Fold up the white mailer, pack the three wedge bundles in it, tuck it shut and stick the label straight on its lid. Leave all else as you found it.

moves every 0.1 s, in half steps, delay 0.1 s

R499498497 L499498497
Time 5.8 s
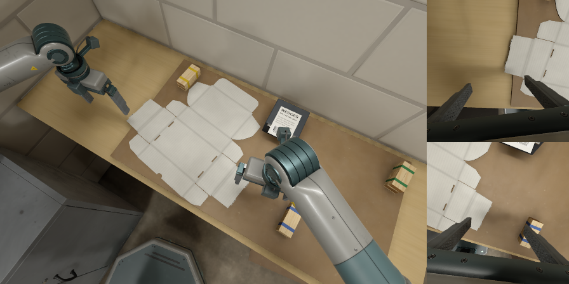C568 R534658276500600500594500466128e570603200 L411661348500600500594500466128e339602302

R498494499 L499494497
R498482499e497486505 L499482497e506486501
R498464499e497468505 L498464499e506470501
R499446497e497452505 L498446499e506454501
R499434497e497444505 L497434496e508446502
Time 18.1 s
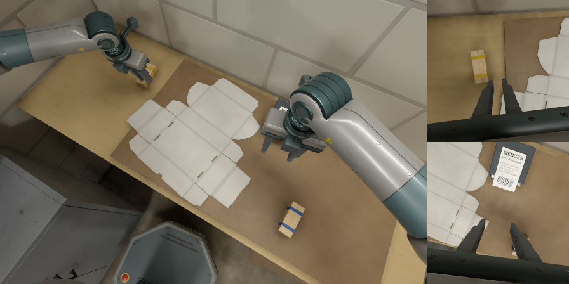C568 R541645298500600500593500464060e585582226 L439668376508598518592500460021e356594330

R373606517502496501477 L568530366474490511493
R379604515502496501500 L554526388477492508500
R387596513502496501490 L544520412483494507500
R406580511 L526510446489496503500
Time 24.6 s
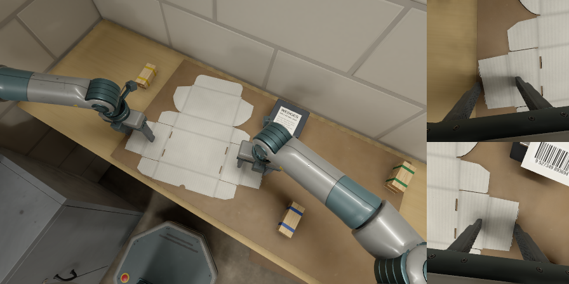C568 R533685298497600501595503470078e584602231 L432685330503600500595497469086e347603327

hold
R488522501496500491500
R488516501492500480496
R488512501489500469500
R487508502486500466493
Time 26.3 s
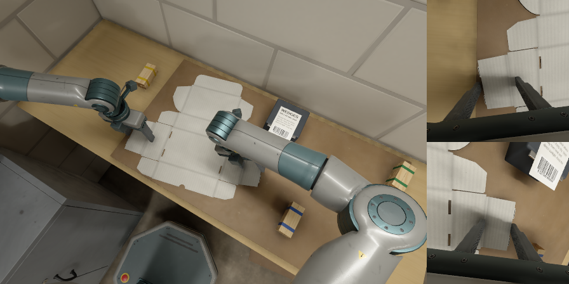C568 R533681298541590487586457472062e568596253 L432685330503600500595497469084e347603327

R478518504493498483500e447496549
Re470502527
R483526502499498502504
R483526502
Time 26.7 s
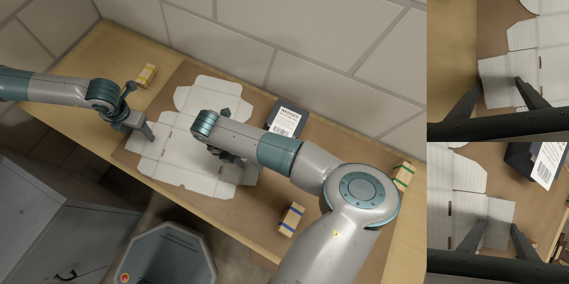C568 R532680298553583483579445474061e559593261 L432685330503600500595497469085e347603327

hold
hold
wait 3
R485528503502498513510
R491526500508498531503
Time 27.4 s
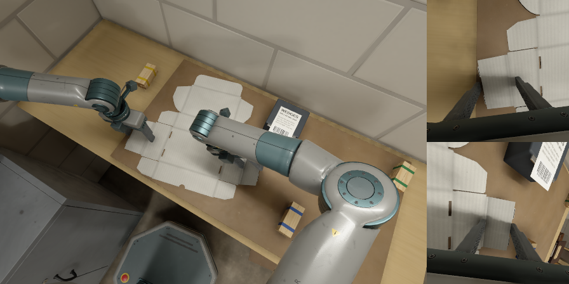C568 R532680298553583483579444474062e559593262 L432685330503600500595497469085e347603327

R491516500514498555488
R477484506521500581500
R455448517522500600475
R414436538517500604500
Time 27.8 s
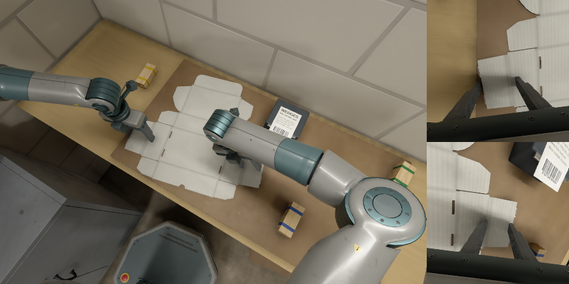C568 R530681298533594488589465472052e569594252 L432685330503600499595497469085e347603327

R376448559509500599482
R349472572502498591500e494562506
R340490576497496587495e471580534
R348512569496492580500e461594540
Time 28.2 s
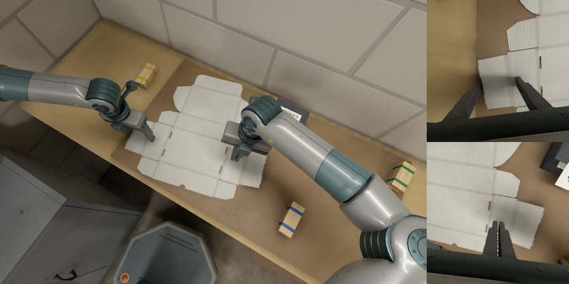C568 R511673307474596493593523472000e576602243 L432685330503600500595497469086e347603327

R362530560498492572500
R390540546500492556500
R419540534500494543500
R451540519
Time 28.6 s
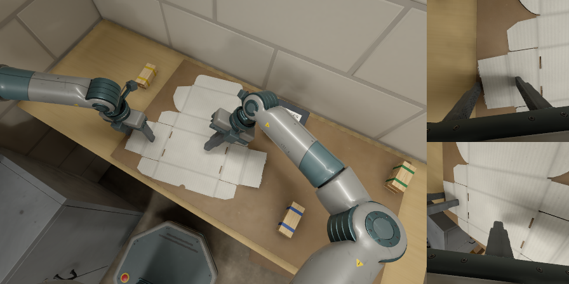C568 R492676315443582489581553475000e570614248 L432685330503600499595497469086e347603327

R475542509 L502526496
R489540503 L509526496
R497536501 L515526492499500497495
R500524500
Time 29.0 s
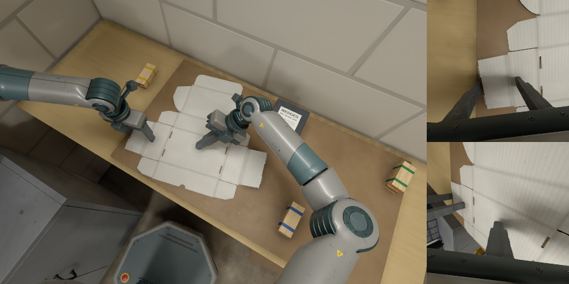C568 R485683318435575488575561476000e566623250 L432685330503600499595497469086e347603327

L513526493500500500494
R500518500500500500500 L510522494503500508500
L507516495507500522495
L507512495509500530500
